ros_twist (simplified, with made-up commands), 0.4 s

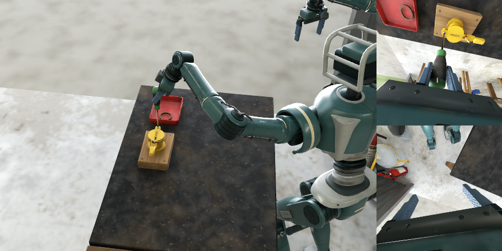R 402 -109 1215, 0 0 -100, 0 100 0, 110. L 416 601 1130, 31 37 -88, -78 62 -1, 33. Base. Camera -790 1152 2204, 64 -37 -68, -48 -88 2

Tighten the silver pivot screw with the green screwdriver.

right_twist: {linear: {x: 0.000, y: 0.000, z: 0.000}, angular: {x: 0.00, y: 0.00, z: 0.00}}
right_gripper: {position: 0.110}
left_twist: {linear: {x: -0.001, y: 0.001, z: 0.001}, angular: {x: 0.01, y: -0.02, z: -1.01}}
left_gripper: {position: 0.001}
cmd_vel: {linear: {x: 0.000, y: 0.000}, angular: {z: 0.000}}
